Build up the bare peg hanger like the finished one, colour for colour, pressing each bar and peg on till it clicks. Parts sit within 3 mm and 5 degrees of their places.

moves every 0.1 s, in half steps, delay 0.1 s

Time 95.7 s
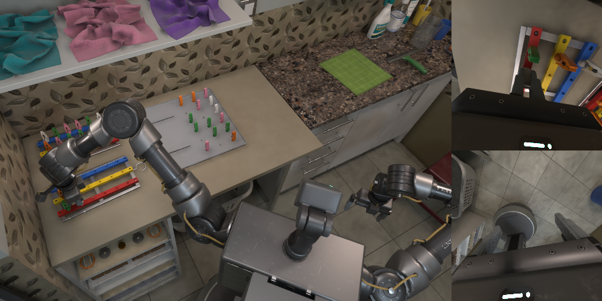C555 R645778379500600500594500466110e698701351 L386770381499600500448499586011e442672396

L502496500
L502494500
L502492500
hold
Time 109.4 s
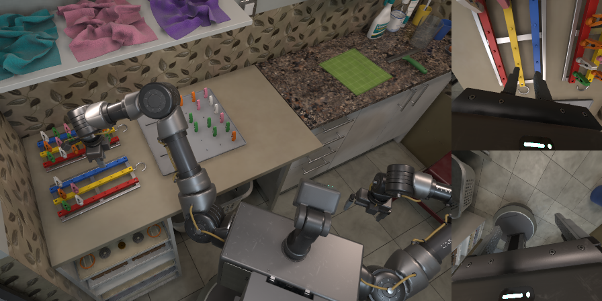C555 R644777379500600500594500466110e698701351 L405757416500600500484500599030e467668412

L578504572500540498500e565504526
L580504572500540498500e563502522
L580504572500540498500
L580504574502540500500
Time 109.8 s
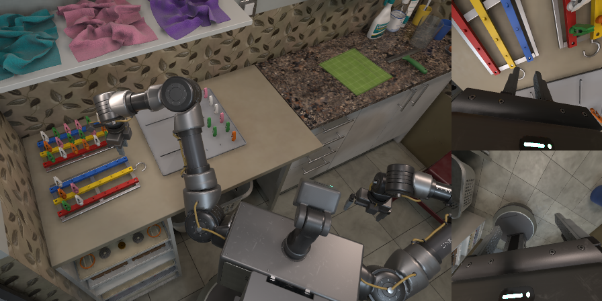C555 R645777379500600500594500466110e698701351 L421758432500600500512501599030e481669418

L580504574502538500500
L580504574500538500500
L578504572500540500500
L578504572500540498500e546510507
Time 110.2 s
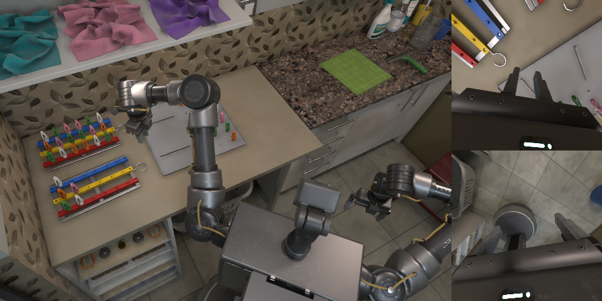C555 R645777379500600500594500466110e698701351 L437759447500600500539500592030e494672423

L578504572500540498500e538510505
L578504572502540500500e536512507
L580504572502540500500
L580504572500540500500
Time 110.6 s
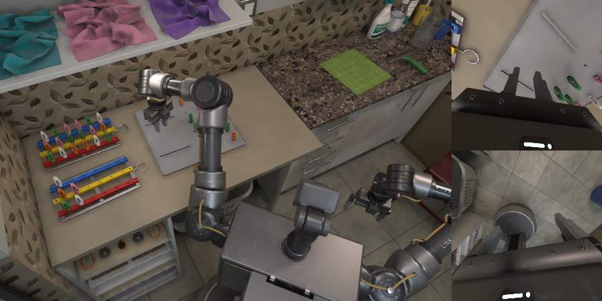C555 R645777379500600500594500466110e698701351 L451759460500600499560501580030e503675425

L578504572500540500500
L578504574500540498500
L574506570502536498500
L561510556502526498500
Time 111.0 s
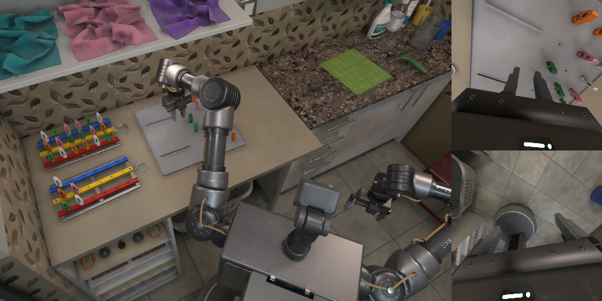C555 R645777379500600500594500466110e698701351 L469760477500600499582501557030e507679427

L545512541502514500500
L523508521
L508504508500502500500
hold
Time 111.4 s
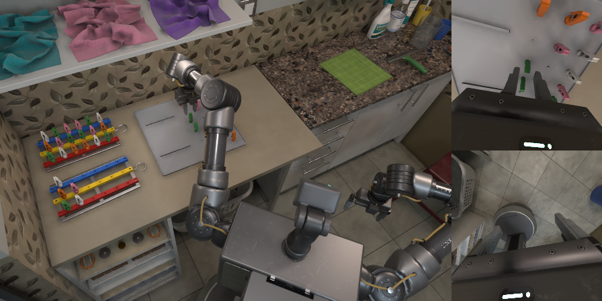C555 R645777379500600500594500466110e698701351 L478762485500600500589500546030e508683430

hold
hold
hold
L500532498
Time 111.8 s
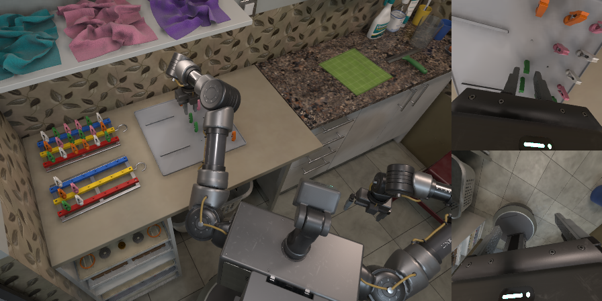C555 R645777379500600500594500466110e698701351 L478763486500600500589500546030e508683430

L500562498e514528514
L500566500
L500544502
L500520500
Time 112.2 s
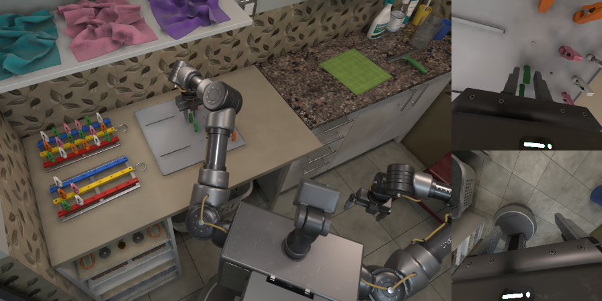C555 R645777379500600500594500466110e698701351 L478773486500600500589500546030e509688432

L500508498
L500502500
hold
L500500500500500500470
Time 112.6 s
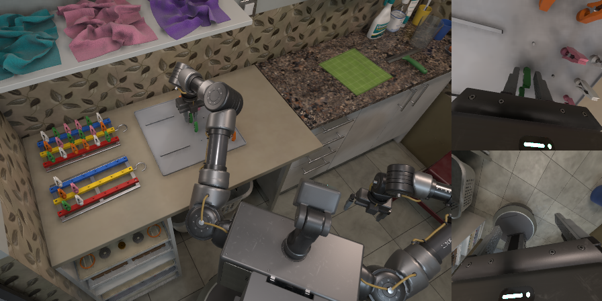C555 R645777379500600500594500466110e698701351 L478775486500600500589500546030e510689433

hold
hold
hold
hold
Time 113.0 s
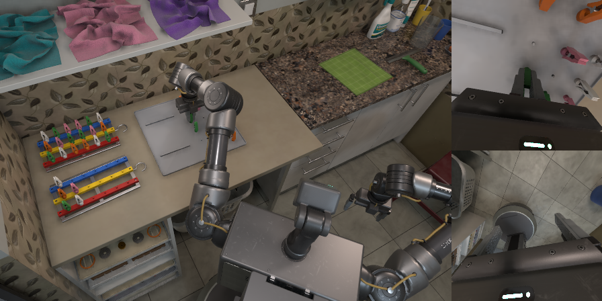C555 R645777379500600500594500466110e698701351 L478775486500600500589500546011e510689433

hold
L500498500
L500490500
L496480498
L486472490
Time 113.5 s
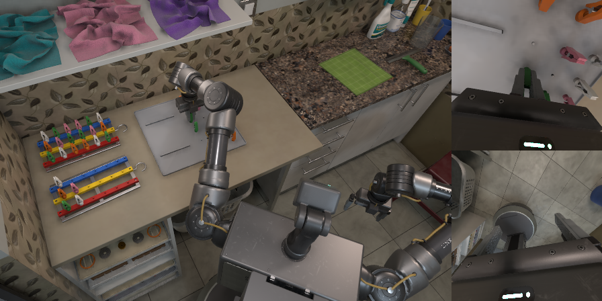C555 R645777379500600500594500466110e698701351 L478774486500600500589500546011e510689433

L473472479500498500500
L449480461500486500500
L427488446500472500500
L416494438500462500500
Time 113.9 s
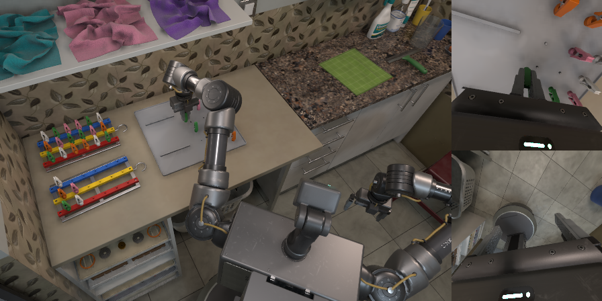C555 R645777379500600500594500466110e698701351 L471769480500600500586500551011e509685431

L414496436500460500500
L416496436500460500500e460480491
L416496436498462500500e456480491
L416496438498462500500e452484491
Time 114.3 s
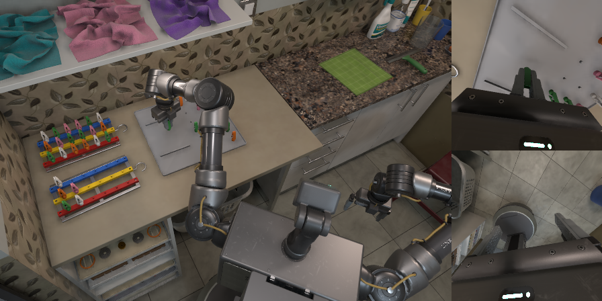C555 R645777379500600500594500466110e698701351 L456768469500600501571500570011e503682429

L416496436500460500500e450486493
L416498436500460500500e448488491
L416496438500462502500e444488489
L416496438498462502500
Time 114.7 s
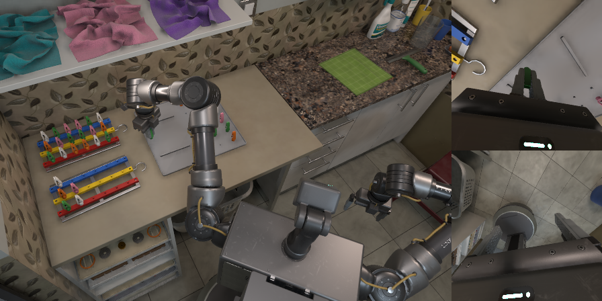C555 R645777379500600500594500466110e698701351 L437767454500600500547499588011e493678427

L416494438500460500500
L416496438500460500500
L416496436500460500500
L418496438498462500500
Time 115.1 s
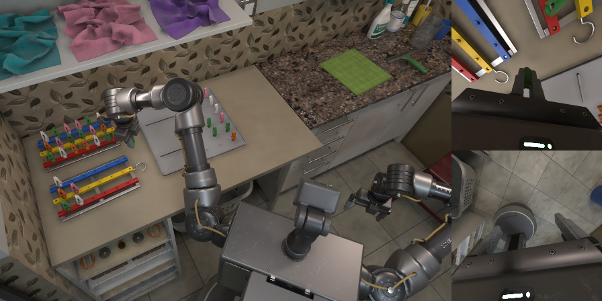C555 R645777379500600500594500466110e698701351 L420767441500600500520500598011e480677424

L416496438500460500500
L416496438500460502500e427492464
L414496436500460502500
L416494436500462500500
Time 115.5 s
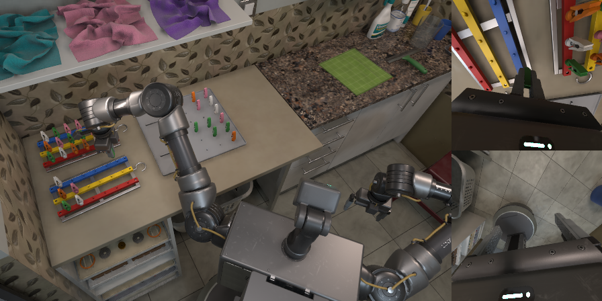C555 R645777379500600500594500466110e698701351 L403766429500600500493500600011e465676418

L416496436500460500500
L416496438500460500500
L416496438500460502500
L420496440500464502500
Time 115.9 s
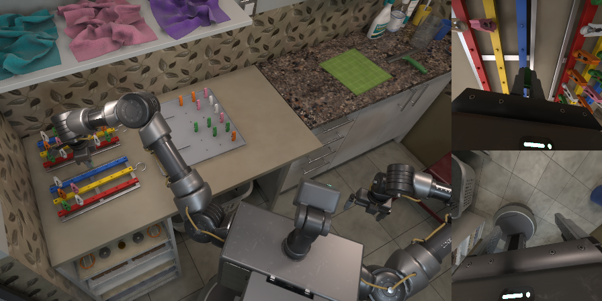C555 R645777379500600500594500466110e698701351 L386765416501600500466500594011e450675408

L427500444500466502500
L445510459500478500500
L465518473
L484514488
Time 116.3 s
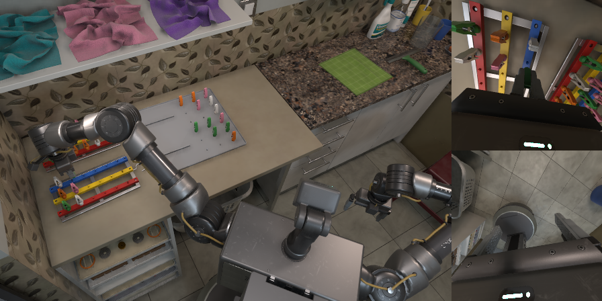C555 R644777379500600500594500466110e698701351 L374765406500600500448500586011e437678398

L496506498
hold
hold
hold
